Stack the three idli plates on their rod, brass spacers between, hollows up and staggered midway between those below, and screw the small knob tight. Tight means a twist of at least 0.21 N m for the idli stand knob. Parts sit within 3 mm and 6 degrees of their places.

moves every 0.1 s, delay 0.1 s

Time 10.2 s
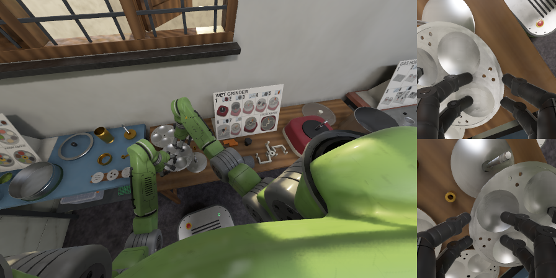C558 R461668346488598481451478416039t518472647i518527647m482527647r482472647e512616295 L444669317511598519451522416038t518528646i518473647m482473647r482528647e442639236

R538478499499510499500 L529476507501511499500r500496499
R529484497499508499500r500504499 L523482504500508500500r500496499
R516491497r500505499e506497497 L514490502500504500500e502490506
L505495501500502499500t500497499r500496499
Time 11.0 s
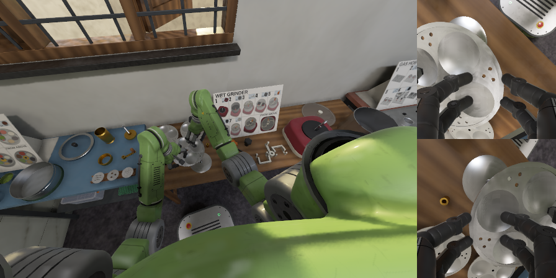C558 R478659347486598483439478424038t518473647i518527647m482527647r482472647e521615291 L456659321514598517438522424038t518527647i518473647m482473647r482528647e444635243

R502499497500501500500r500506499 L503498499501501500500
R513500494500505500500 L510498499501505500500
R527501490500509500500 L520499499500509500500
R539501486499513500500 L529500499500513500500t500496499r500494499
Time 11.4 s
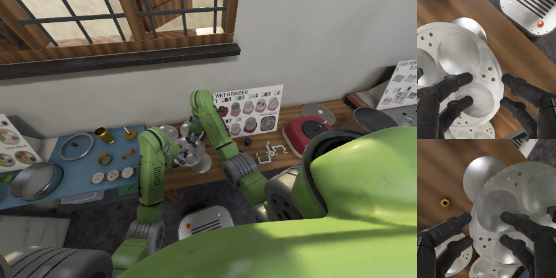C558 R480659346486598484436478426038t518473647i518527647m482527647r482473646e522615289 L458659321515598517436522426038t518527647i518473647m482473647r482528647e444635242

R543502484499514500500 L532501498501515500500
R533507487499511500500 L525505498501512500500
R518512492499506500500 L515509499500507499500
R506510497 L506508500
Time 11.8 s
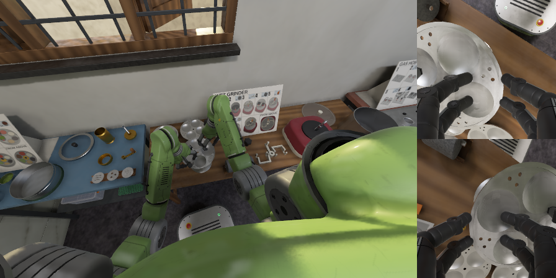C558 R495660342482598486425478438038t518473647i518527647m482527647r482473647e529618279 L468660320517598514424522438037t518527647i518473647m482473647r482527647e445635244

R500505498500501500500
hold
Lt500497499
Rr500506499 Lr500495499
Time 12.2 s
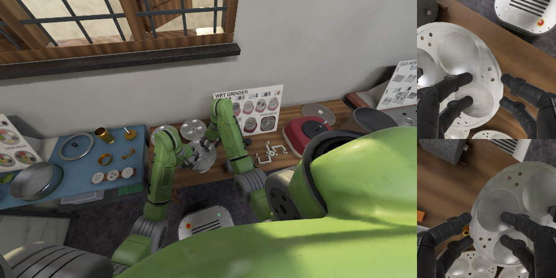C558 R497663341482598487423478440038t518473647i518527647m482527647r482473647e531620278 L470663320518598513423522440037t518526646i518473647m482473647r482527647e446636244

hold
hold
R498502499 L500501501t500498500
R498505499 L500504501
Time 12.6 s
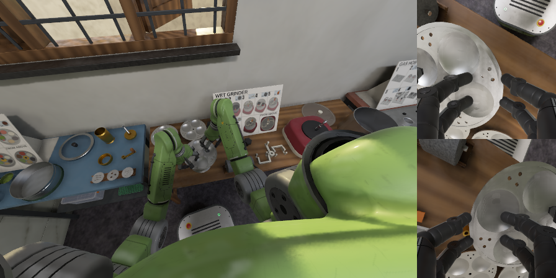C558 R496663341482598487423478440038t518473647i518527647m482527647r482473647e530620278 L470663320518598513423522440037t518527646i518473647m482473647r482527647e445636244

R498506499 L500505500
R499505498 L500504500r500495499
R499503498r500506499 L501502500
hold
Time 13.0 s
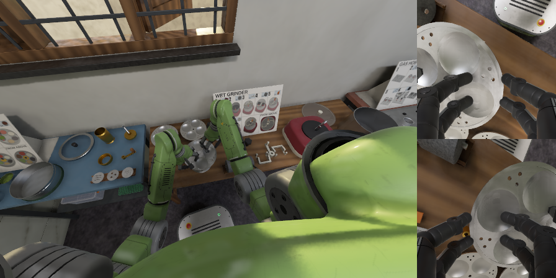C558 R496665341482598487423478440038t519473647i518527647m482527647r482473647e530621278 L469665320518598513423522440038t519527647i518473647m482473647r482527647e445636244

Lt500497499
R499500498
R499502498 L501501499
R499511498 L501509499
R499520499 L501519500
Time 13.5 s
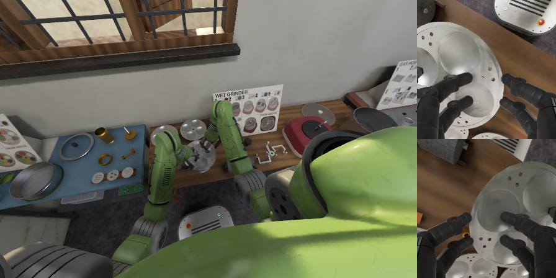C558 R496665341482598487423478440038t519473647i518527647m482527647r482473647e531622278 L469666320518598513423522440038t519527647i518473647m482473647r482527647e445637243

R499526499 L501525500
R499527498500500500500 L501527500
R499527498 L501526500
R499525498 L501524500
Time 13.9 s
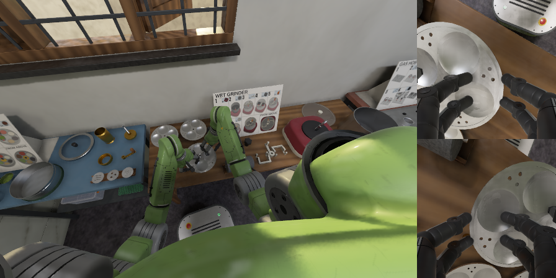C558 R496675341482598486423478440038t519473647i518527647m482527647r482473647e531627277 L469675320518598513423522440038t519527647i518473647m482473647r482527647e445639241

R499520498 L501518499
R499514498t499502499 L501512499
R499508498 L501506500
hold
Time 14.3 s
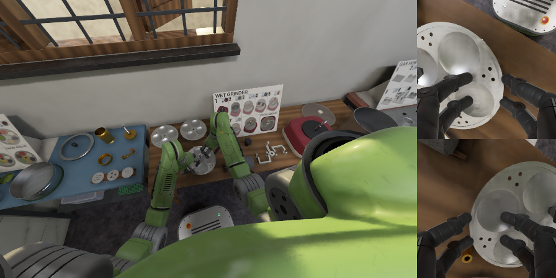C558 R496683341483598486423478440038t518473647i518527647m482527647r482473647e531630276 L469683320518598513423522440038t519527647i518473647m482473647r482527647e444641239

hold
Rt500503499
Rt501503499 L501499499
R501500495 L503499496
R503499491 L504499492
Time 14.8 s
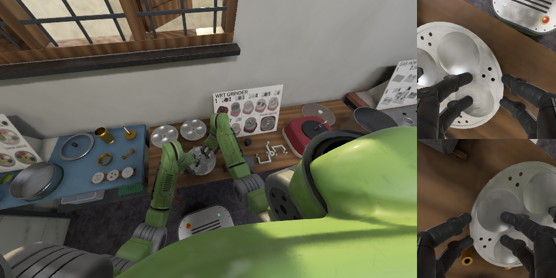C558 R496684341482598487423478440038t518473646i518527647m482527647r482473647e531630276 L469684320518598513423522440038t519527646i518473647m482473647r482527647e444641238

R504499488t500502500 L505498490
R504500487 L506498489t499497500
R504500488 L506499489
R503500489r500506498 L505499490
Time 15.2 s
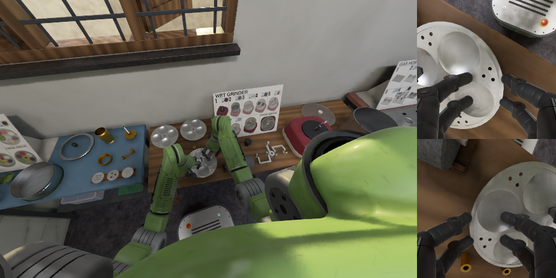C558 R498684337482598487423478440038t519473646i518527647m482527647r482473647e532631273 L471684316518598513423522440038t518527647i518473647m482473647r482527647e444641235

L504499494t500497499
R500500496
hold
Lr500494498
